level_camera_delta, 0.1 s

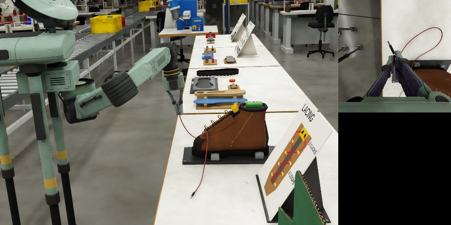R 17 503 1678, 15 99 -1, 99 -15 -2, 2. Base. Camera 647, -1 29 96, 100 5 0

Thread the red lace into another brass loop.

R484493442506537493498 B500500500
